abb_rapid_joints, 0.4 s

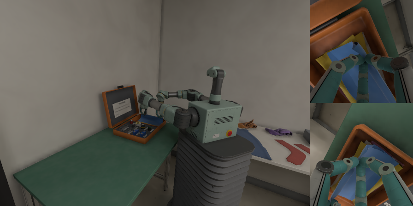R joints 98 -11 -102 53 -117 100 79, 589 99 86, 15 -6 -99, -68 72 -15, 0, tips 0 -14 145, 6 1 147, -4 1 147. L joints 98 22 -110 49 -100 79 -42, 718 226 82, 26 -6 -96, 67 -71 22, 2, tips 0 16 144, 4 1 147, -6 1 147. Torso joints 329. Base. Camera -607 678 622, 88 -38 -28, -39 -92 4
T_ROB_R: MoveAbsJ [97.5,-10.9,-101.7,52.6,-116.8,100.1,78.7], vmax, fine, tool0;
T_ROB_R: g_MoveTo 0.4;
T_ROB_R: Set_thumb [0.0,-14.4,144.8];
T_ROB_R: Set_index [6.2,0.5,147.1];
T_ROB_R: Set_middle [-3.9,0.9,146.5];
T_ROB_L: MoveAbsJ [98.0,22.0,-109.7,49.3,-99.9,79.4,-42.4], vmax, fine, tool0;
T_ROB_L: g_MoveTo 1.7;
T_ROB_L: Set_thumb [0.0,16.2,144.3];
T_ROB_L: Set_index [4.3,1.2,146.7];
T_ROB_L: Set_middle [-5.8,1.2,146.8];
Set_torso [329.0];
Set_base [0.0,0.0,0.0];

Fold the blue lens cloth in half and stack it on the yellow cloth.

T_ROB_R: MoveAbsJ [96.7,-10.6,-102.4,53.3,-117.8,99.1,79.9], vmax, fine, tool0;
T_ROB_R: g_MoveTo 10.1;
T_ROB_R: Set_thumb [0.0,-3.3,139.5];
T_ROB_R: Set_index [-15.4,-9.1,132.3];
T_ROB_R: Set_middle [15.9,-8.9,132.2];
T_ROB_L: MoveAbsJ [96.8,22.0,-108.9,49.5,-100.0,77.2,-41.1], vmax, fine, tool0;
T_ROB_L: g_MoveTo 14.3;
T_ROB_L: Set_thumb [0.0,6.5,139.4];
T_ROB_L: Set_index [-16.9,10.1,131.2];
T_ROB_L: Set_middle [16.3,9.5,132.0];
Set_base [0.1,-0.2,0.0];
